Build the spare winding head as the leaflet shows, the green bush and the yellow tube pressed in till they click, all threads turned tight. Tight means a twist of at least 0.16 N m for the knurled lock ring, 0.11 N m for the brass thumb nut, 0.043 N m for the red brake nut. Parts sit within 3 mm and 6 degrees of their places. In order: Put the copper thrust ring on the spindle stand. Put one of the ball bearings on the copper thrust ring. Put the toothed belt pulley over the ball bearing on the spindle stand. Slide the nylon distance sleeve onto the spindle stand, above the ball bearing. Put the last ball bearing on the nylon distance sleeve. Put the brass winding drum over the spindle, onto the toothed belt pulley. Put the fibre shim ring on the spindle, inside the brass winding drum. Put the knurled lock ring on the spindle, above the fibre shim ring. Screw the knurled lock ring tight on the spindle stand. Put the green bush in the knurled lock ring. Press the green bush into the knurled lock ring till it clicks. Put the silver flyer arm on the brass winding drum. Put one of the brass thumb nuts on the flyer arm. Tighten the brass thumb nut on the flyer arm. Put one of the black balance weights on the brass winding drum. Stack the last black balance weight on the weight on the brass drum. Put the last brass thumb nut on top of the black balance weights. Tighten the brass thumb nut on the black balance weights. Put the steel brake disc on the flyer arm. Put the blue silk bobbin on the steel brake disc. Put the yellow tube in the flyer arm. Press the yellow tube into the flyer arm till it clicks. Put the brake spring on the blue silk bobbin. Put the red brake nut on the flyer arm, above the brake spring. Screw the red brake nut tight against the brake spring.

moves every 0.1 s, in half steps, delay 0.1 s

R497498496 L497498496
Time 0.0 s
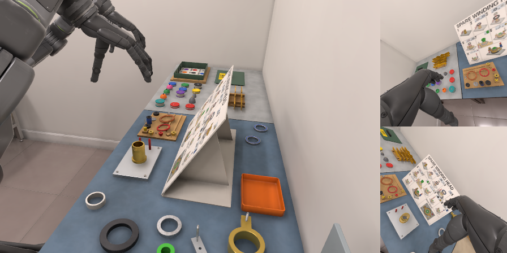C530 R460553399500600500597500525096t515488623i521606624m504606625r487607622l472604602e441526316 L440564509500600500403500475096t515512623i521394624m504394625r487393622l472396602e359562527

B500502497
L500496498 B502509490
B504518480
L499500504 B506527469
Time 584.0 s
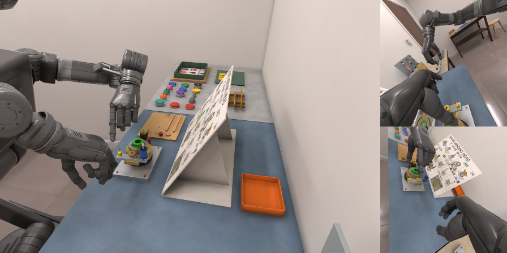C530 R450594355500600501583500556022t515528625i524565625m506565626r490540566l479539559e374567292 L451598410493595470499530596069t515510624i515396624m506456574r490460566l479461559e430593512

L517506568506492497500t500490500i500512500
L522516587508492499500t500491500i500510500
L526522599510490500500t500488500i500512500
L530524606510488498500t500489500i500511500e459498565
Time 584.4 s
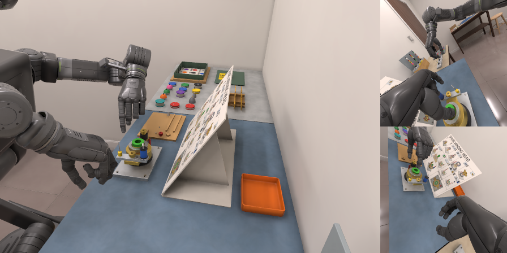C530 R450593355500600501583500556022t515528625i524565625m506565626r490540566l479539559e374567292 L455598423495596474494526596043t515493625i515412626m506456574r490460566l479461559e427593521

L528524607510488498500t500491500i500511500e458496561
L528524605510490498500t500492500i500512500e459496554
L530526604510490500500t500491500i500512500
L530526604510490500500t500495500i500506500
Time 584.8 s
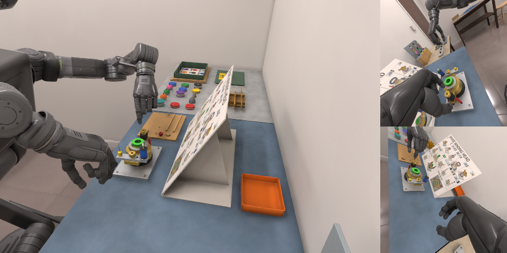C530 R450593355500600501583500556022t515528625i524565625m506565626r490540566l479539559e374567292 L462604445498598480487519597024t515480625i515427626m506456574r490460566l479461559e418593533

L530526604512490498500t500495500i500504500
L530524604512490498500t500497499i500504499
L530524604510488500500t500492498i500509498m500500497r500500497l500500498
L528524605510488500500t500499500i499500500m499500500r500500499l500500501
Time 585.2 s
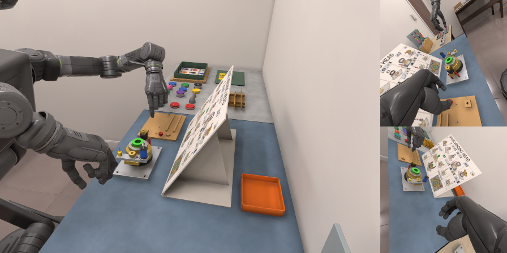C530 R450593355500600501583500556022t515528625i524565625m506565626r490540566l479539559e374567292 L469609467500599488480512597013t515473625i515435626m506456574r490460566l479461559e411592541

L530524604510490500500m500500501r500500501l500500501e474488523
L529524602510490500500
L528524596510490500500
L522524583510492500500i500499500
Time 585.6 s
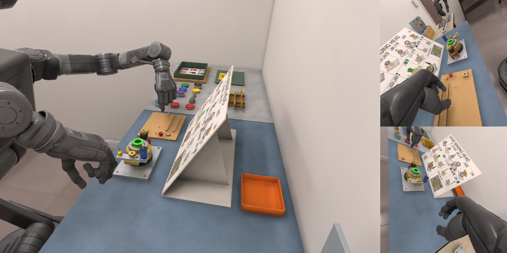C530 R450593356500600500583500556022t515528625i524565625m506565626r490540566l479539559e374567292 L475615488501600494472506596011t515472625i515435626m506456574r490460566l479461560e405591546

L518522564508494499500
L512522541506496499500
L504520524
L500512510
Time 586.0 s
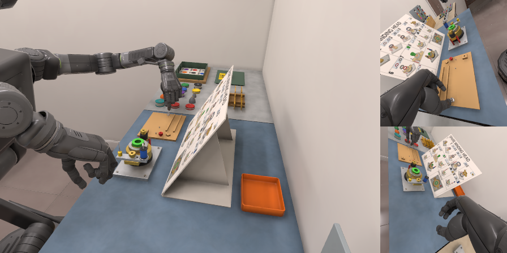C530 R450593356500600500583500556022t515528625i524565625m506565626r490540566l479539559e374567292 L480620502501600499468501595012t515472625i515435625m506456575r490460566l479461560e403591548

hold
hold
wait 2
L500498500
L500496498
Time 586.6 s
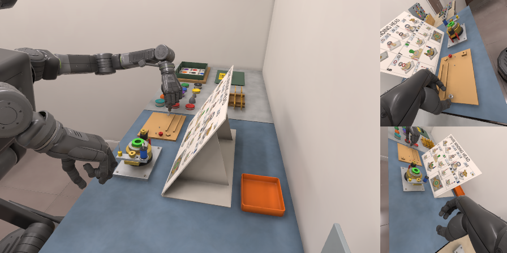C530 R450593356500600500583500556022t515528625i523565625m506565626r490540566l479539559e374567292 L480622504501600500467500595012t515472625i515435625m506456575r490460566l479461560e403591548

L500496498
hold
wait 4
L498508500
L498518500
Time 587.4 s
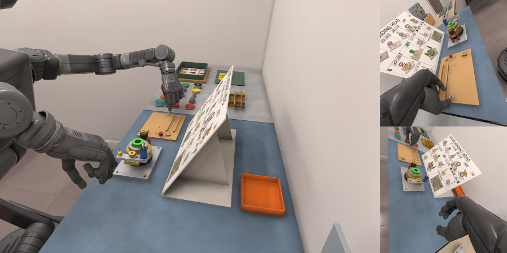C530 R450593356500600500583500556022t515528625i524565625m506565626r490540566l479539559e374567292 L480622503501600500467500595012t515472625i515435625m506456575r490460566l479461560e403591548

L496526501
L498524500
L498520500
L498512498
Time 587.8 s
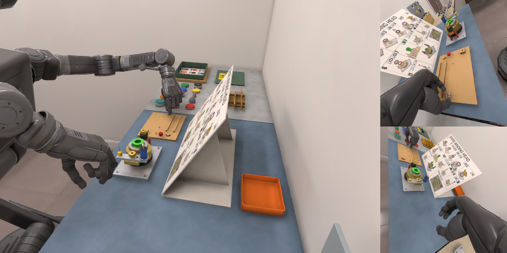C530 R450593356500600500583500556022t515528625i523565625m506565626r490540566l479539559e374567292 L480627503501600500468500595012t515472625i515434625m506456575r490460566l479461560e403593548

L498506498
hold
hold
Lt500496500i500503500
Lt500494500i501505500
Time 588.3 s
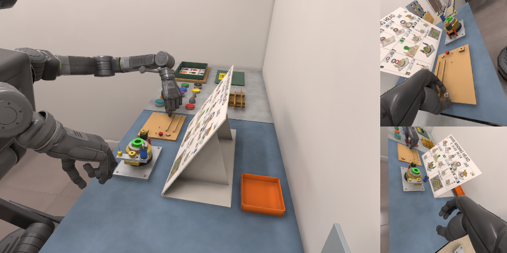C530 R450593356500600500583500556022t515528625i524565625m506565626r490540566l479539559e374567292 L480628503501600500468500595012t515472625i515434625m506456575r490460566l479461560e402594548

Lt500494500i501506500
Lt500499500i501506500
Li500505500
Lt500500499i500506500
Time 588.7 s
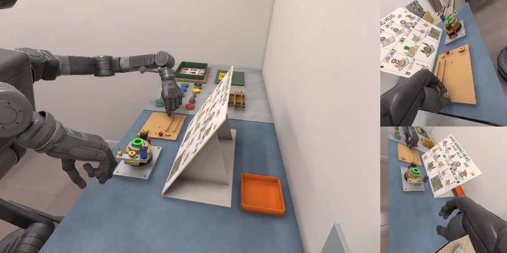C530 R450593356500600500583500556022t515528625i524565625m506565626r490540566l479539559e374567292 L480628503501600500467500595005t515469625i516441626m506456575r490460566l479461560e402594548

Li501506500
Lt500498499i501505499
Lt500493499i501505498m500500499r500500499l500500499
Lt501489498i501506497m500500497r500500497l501500497
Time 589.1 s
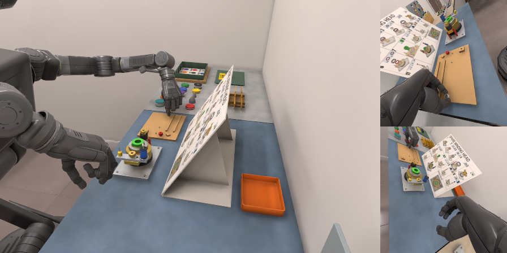C530 R450594355500600500583500556022t515528625i524565625m506565626r490540566l479539559e374567292 L480628503501600500468500595003t515469624i517446626m506456575r490460566l479461560e402594548

hold
Li501507498m500500497r500500497l501500497
Lt501492498m500500497r500500497
Lm500500497r500500497l500500498
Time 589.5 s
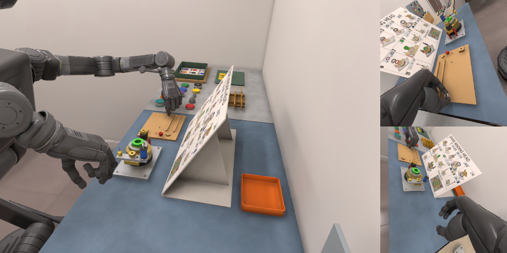C530 R450593356500600500583500556022t515528625i524565625m506565626r490540566l479539559e374567292 L480628503501600500468500595001t515467625i517445626m506456571r490460563l479461557e402594548

hold
Li501508497m500500497r500499497l500500498
L498496500
L498492500m500500497l500499498
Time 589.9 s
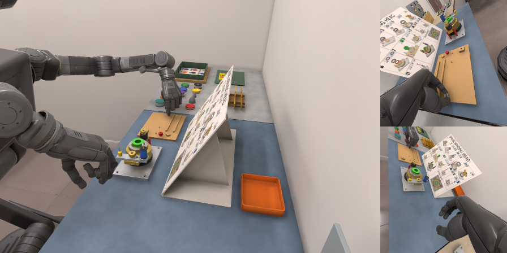C530 R450593356500600500583500556022t515528625i524565625m506565626r490540566l479539559e374567292 L480628503501600500468500595001t515467625i516445626m506456567r490460559l479461554e402594548

L498484500
L498476500m500499498r499499499l500499499
L499472494500498500500
L497470482
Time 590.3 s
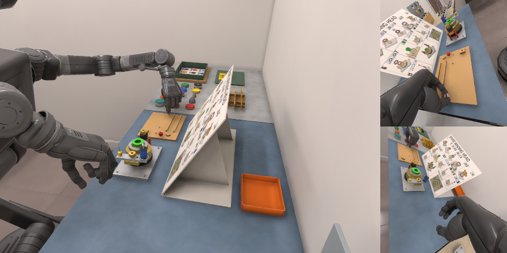C530 R450593356500600500583500556022t515528625i524565625m506565626r490540566l479539559e374567292 L480625503501600500467500595001t515467625i516445626m506456565r490459558l478459552e403593548

L494472469
L494474456e511490496
L494476444500498500500
L492478436
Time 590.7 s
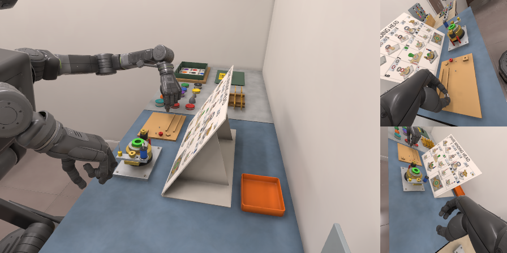C530 R450594356500600500583500556022t515528625i523565625m506565626r490540566l479539559e374567292 L479620496501600500467500594001t515467625i516445626m506455564r490459558l478459552e404591547

L491478428
L490478425500498500500
L489476417
L487474409500496500500
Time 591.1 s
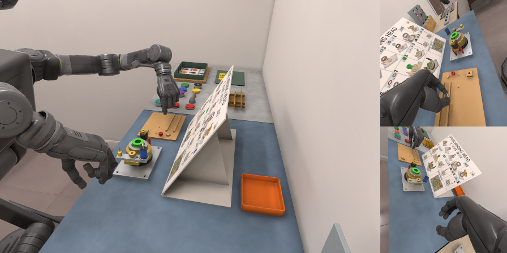C530 R450593355500600500583500556022t515528625i524565625m506565626r490540566l479539559e374567292 L478616481501600501465500594001t515467625i516445626m506455564r490459558l478459552e409591544

L488474405
L488472405498496498500e540488462
L488472405
L486472405
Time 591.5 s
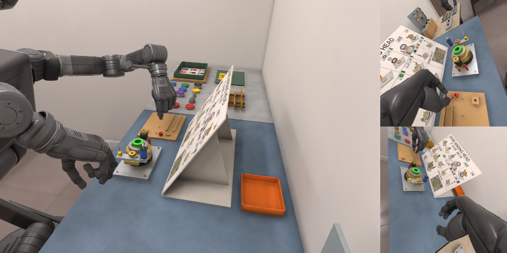C530 R450593355500600500583500556022t515528625i524565625m506565626r490540566l479539559e374567292 L475611461501600500463500593001t515467625i516445626m506455564r490459558l478459552e416590537

L486472403500498500500
L488472405500496500500
L489472406
L489474410500496500500
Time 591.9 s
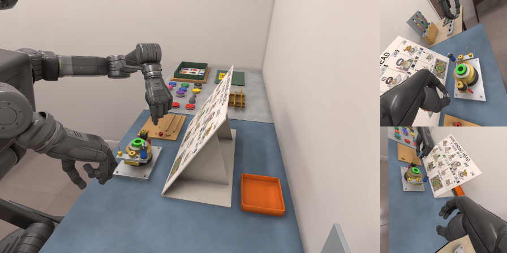C530 R450594355500600500583500556022t515528625i524565625m506565626r490540566l479539559e374567292 L473605441501600500461500592001t515467625i516445626m506455564r490459558l478459552e425587526

L488474415
L489476421e528476442
L489478429498498498500
L490480437
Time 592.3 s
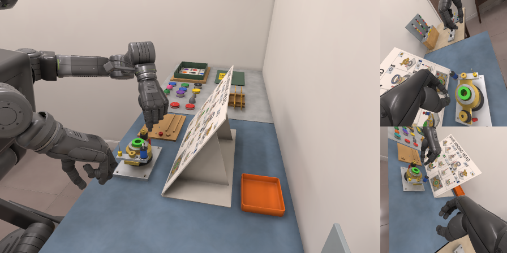C530 R450593355500600500583500556022t515528625i524565625m506565626r490540566l479539559e374567292 L471601423501600501460500592001t515467625i516445626m506455564r490459558l478459552e432583513

L491484443
L493486450500498500500
L494490456
L493494465
